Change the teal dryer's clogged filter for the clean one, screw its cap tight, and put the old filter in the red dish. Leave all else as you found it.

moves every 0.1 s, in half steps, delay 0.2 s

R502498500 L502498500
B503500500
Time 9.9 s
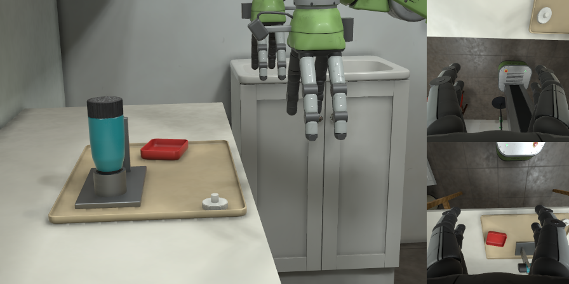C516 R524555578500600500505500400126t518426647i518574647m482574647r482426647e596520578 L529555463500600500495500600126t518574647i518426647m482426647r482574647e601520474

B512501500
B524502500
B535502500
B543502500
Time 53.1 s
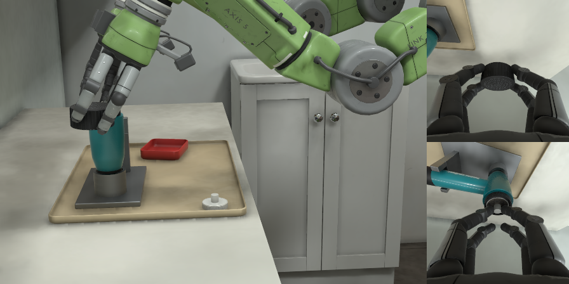C516 R446556513459590487531500405010t518487647i518513647m482511647r482489647e536530551 L454552463450587496509501400042t519529646i518470646m482471646r482529646e547543471

R502486502t500504498i500493497m500497499r500503499 Li502538484m502538484r502462483
R502476502 Li502538484m502538484r502462483
R502472502 Lt499475491i502538484m502538484r502462483
R504474500 Li502538484m502538484r502462483
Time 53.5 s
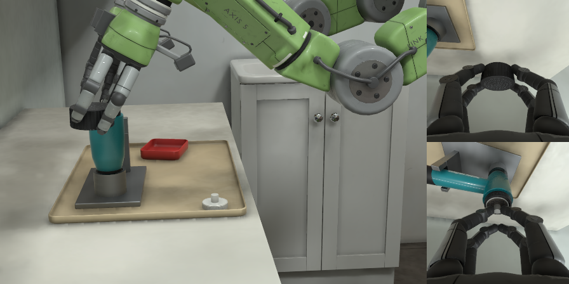C516 R446554513459590487531500405009t518487646i518512646m482507645r482493645e535529551 L453552463450587496509501400042t519529646i518470646m482471646r482529646e547543471

R502482502 Li502538484m502538484r502462483
R502490502 Li502538484m502538484r502462483
Li502538484m502538484r502462483
Li502538484m502538484r502462483
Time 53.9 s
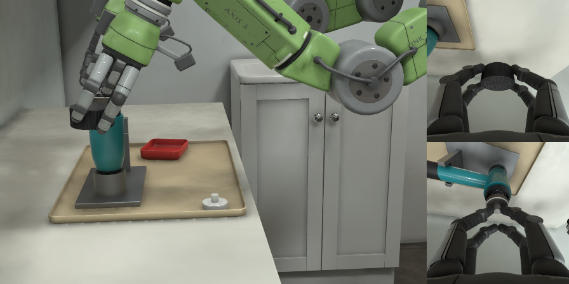C516 R446550513459590487531500405009t518487646i518512646m482507645r482493645e535527551 L454552463450587496509501400042t518529646i518470646m482470646r482529646e547543471

Li502538484m502538484r502462484
R504498504 Li502538484m502538484r502462484
R507498516500502500500 Li502538484m502538484r502462483
R513500534500506500500 Li502538484m502538484r502462483
R520510561500512500500 Li502538484m502538484r502462483
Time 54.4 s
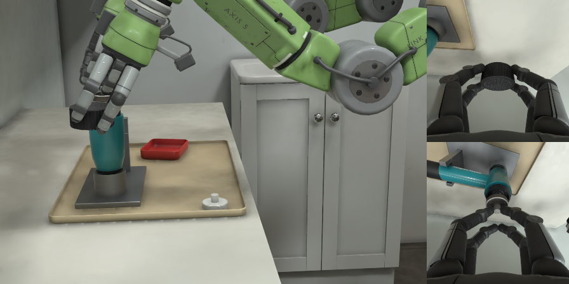C516 R446549514459590487530500405009t518487646i518512646m482507645r482493645e535527551 L454552463450587496509501400042t518529646i518470646m482470646r482529646e547543471

R525520583500516500500 Li502538484m502538484r502462484
R527532593500518500500t500505498m500498499r500502499 Li502538484m502538484r502462484
R529544595500520500500t500506498i500492497m500496498r500504498 Li502538484m502538484r502462484
R529552595500520500500t500508497i500490496m500494497r500506497 Li502538484m502538484r502462483
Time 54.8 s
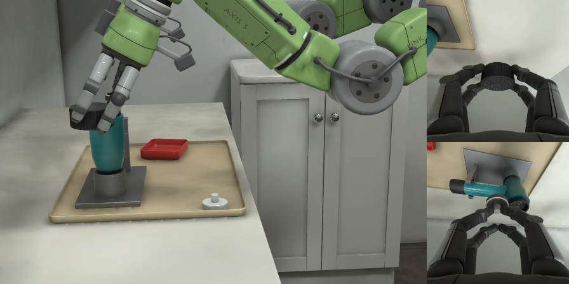C516 R451554530457590491520500402009t518487646i518512646m482507645r482493645e542534559 L454552463450587496509501400042t518529646i518470646m482470646r482529646e547543471

R527554593502518500500t500509496i500489495m500493496r500507496 Li502538484m502538484r502462483
R527554593502518498500t500507497i500490496m500495498r500505498 Li502538484m502538484r502462484
R529554593500518498500t500505498i500492497m500497499r500503499e547522532 Li502538484m502538484r502462484
R529554593500520500500t500504499i500494498m500499500r500501500 Li502538484m502538484r502462484
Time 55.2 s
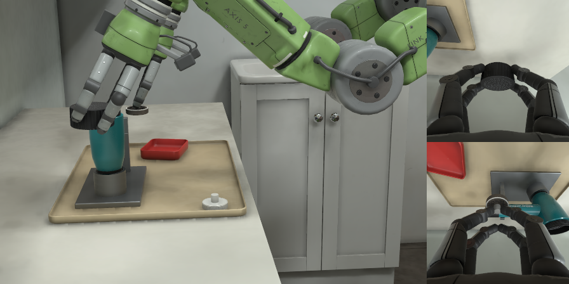C516 R456565551457590497506500400008t518488646i518512646m482506644r482494644e552542567 L454552463450587496509501400042t518529646i518470646m482470646r482529646e547543471

R529552591502520500500 Li502538484m502538484r502462484
R527550587502518500500 Li502538484m502538484r502462484
R525546581502516500500t500505498m500498499r500502499 Li502538484m502538484r502462484
R518534563500512500500m500499499r500501499 Li502538484m502538484r502462484
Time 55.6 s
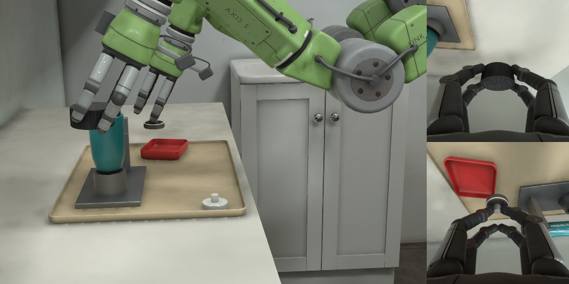C516 R462577571457590503491500400009t518487646i518512646m482507644r482493644e562547572 L454552463450587496509501400042t518529646i518470646m482470646r482529646e548542471

R513522540500508500500t500504498 Li502538484m502538484r502462484
R507510518 Li502538483m502538483r502462483
R504502504502502500500 Li502538483m502538483r502462483
Li502538484m502538484r502462484
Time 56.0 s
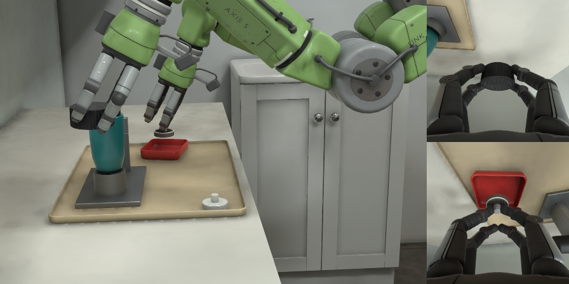C516 R465583581457590506485499401009t518487646i518512646m482507644r482493644e566549574 L454552463450587496509501400042t518529646i518470645m482471646r482529646e548542471

Li502538484m502538484r502462483
Li502538484m502538484r502462483
Li502538484m502538484r502462483
Li502538484m502538484r502462484
Li502538484m502538484r502462483
Li502538484m502538484r502462483
Li502538484m502538484r502462483
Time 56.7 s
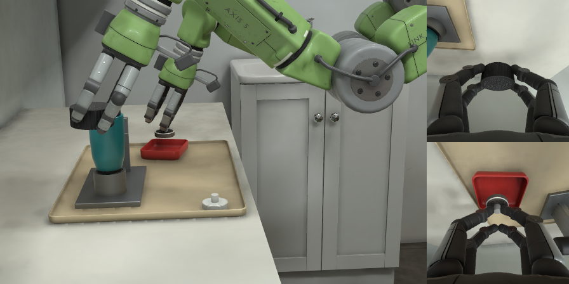C516 R465583581457590507485500401009t518487646i518512646m482507644r482493644e566549574 L454552463450587496509501400042t518529646i518470645m482470646r482529646e548542471

Li502538484m502538484r502462483
Li502538484m502538484r502462483
R502502498 Li502538484m502538484r502462483
R502508498 Li502538484m502538484r502462483
R502516498 Li502538484m502538484r502462483
R502526496 Li502538484m502538484r502462483
R502530496500500502500 Li502538484m502538484r502462483
R502528496 Li502538484m502538484r502462483
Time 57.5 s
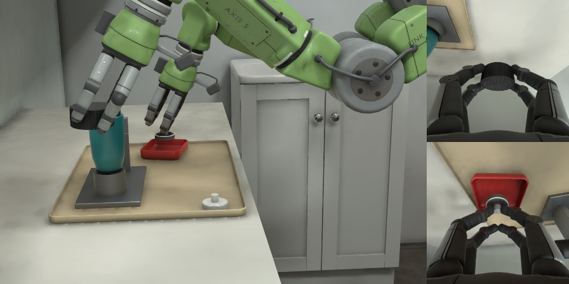C516 R465586581457590507485500401009t518487646i518512646m482507644r482493644e566550574 L454552463450587496509501400042t518529646i518470645m482470646r482529646e548542471

R502520498 Li502538484m502538484r502462483
R502512498 Li502538484m502538484r502462483
R502504500t500502499i500497499m500499500r500501500 Li502538484m502538484r502462483
Rt500501500i500499500m500499500r500501500 Li502538484m502538484r502462483
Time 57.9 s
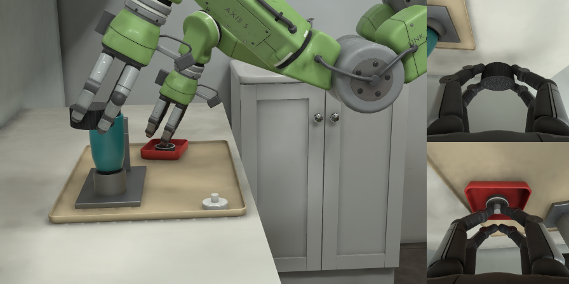C516 R465591580457590507485500401009t518487646i518512646m482507644r482493644e568551574 L454552463450587496509501400042t518529646i518470645m482470646r482529646e548542471

R502500500t500499500i500501500m500501500r500499500 Li502538484m502538484r502462483
Rt500498500i500502500m500502500r500498500 Li502538484m502538484r502462483
Rt500498500i500503500m500503500r500497500 Li502538484m502538484r502462483
Rt500497500i500503500m500503500r500497500 Li502538484m502538484r502462483
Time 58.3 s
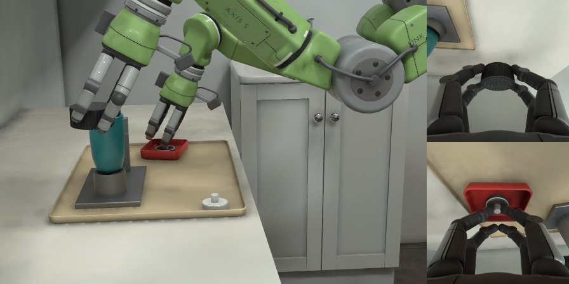C516 R465592580457590507485500401011t518486646i518513647m482508644r482492644e568551574 L454552463450587496509501400042t518529646i518470645m482470646r482529646e548542471

Ri500505500m500504500r500496500 Li502538484m502538484r502462483
Ri500505500 Li502538484m502538484r502462483
Lt500475492i502538484m502538484r502462483
Ri500503500 Li502538484m502538484r502462483
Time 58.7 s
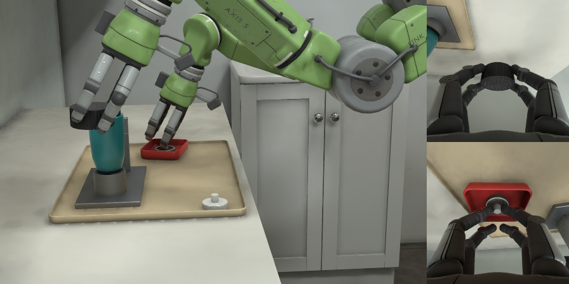C516 R465592580457590507485500401018t518483646i518516646m482511644r482489644e568551574 L454552463450587496509501400042t518529646i518470645m482470646r482529646e548542471

Li502538484m502538484r502462483
R502494500 Li502538484m502538484r502462483
R502484500i500499500 Li502538484m502538484r502462483
R504474492500498500500m500502501r500498501 Li502538484m502538484r502462483
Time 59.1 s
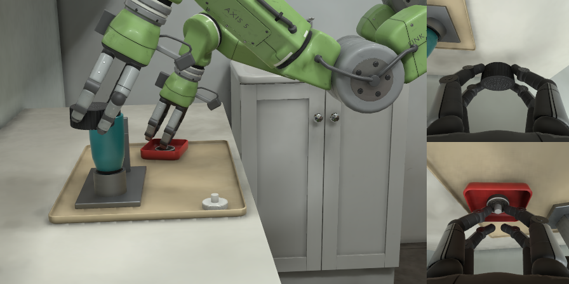C516 R465592580457590507485500401021t518482646i518520646m482513644r482487644e568551574 L454552463450587496509501400042t519529646i518471645m482471646r482529646e548542471

R509466480500494500500m500504501r500496501 Li502538484m502538484r502462483
R517468459500488500500t500499500m500504501r500496501 Li502538484m502538484r502462483
R526478433500482500500m500504501r500496501 Li502538484m502538484r502462483
R533490413500476500500 Li502538484m502538484r502462483
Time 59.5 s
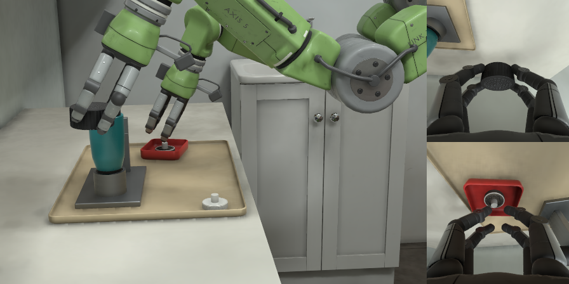C516 R467585575456590505489500401020t518482646i518518646m482516645r482484645e568550573 L454552463450587496509501400042t519529646i518471645m482471646r482529646e548542471

R537496405500474500500m500502501r500498501 Li502538484m502538484r502462483
R537500403498474500500 Li502538484m502538484r502462483
R538500401498474500500 Li502538484m502538484r502462483
R538500401498472500500 Li503538484m503538484r502462483
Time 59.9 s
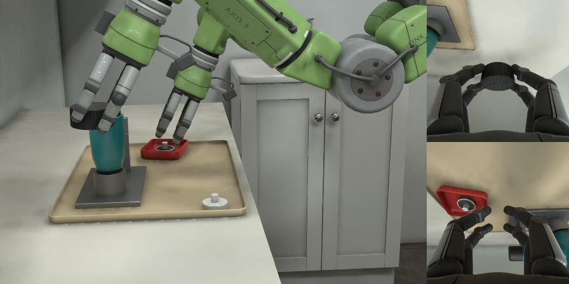C516 R474584555456590497508500400021t518482646i518518646m482518646r482482646e574551572 L454552463450587496509501400042t519529646i518471645m482471646r482529646e548542471

R540500401498472500500 Li503538484m503538484r503462483
R540500401498472500500 Li503538484m503538484r503462483
R537498403500474500500 Li503538484m503538484r503462483
R537498403500474498500 Li503538484m503538484r503462483
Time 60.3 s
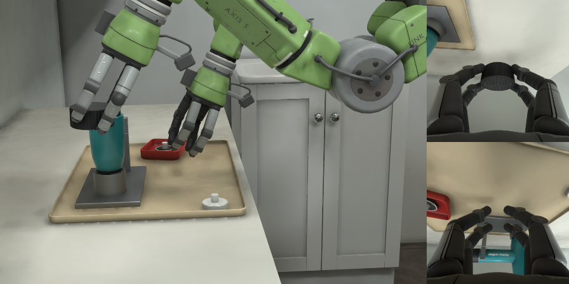C516 R483584533458590488528500404021t518482646i518518646m482518646r482482646e576551570 L454552463450587496509501400042t519529646i518471645m482471646r482529646e548542471

R538500401498472498500 Li503538484m503538484r503462483
R535500403498472500500 Li503538484m503538484r503462483
R535498407498474500500 Li503538484m503538484r503462483
R531498425498478500500 Li503538484m503538484r503462483
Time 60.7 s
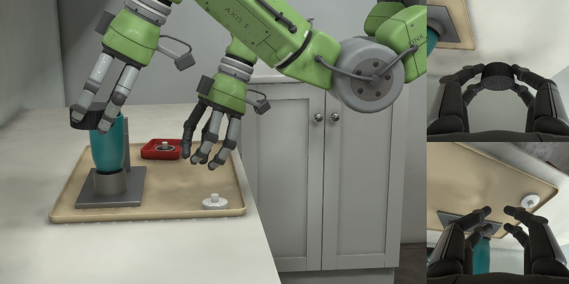C516 R490584511461590480547501412021t518482646i518518646m482518646r482482646e574551567 L454552463450587496509501400042t519529646i518471645m482471646r482529646e548542471

R522498447498486500500 Li503538484m503538484r503462483
R513500470498492500500 Li503538484m503538484r503462483
R506500490 Li503538484m503538484r503462483
R502498500 Li503538484m503538484r503462483
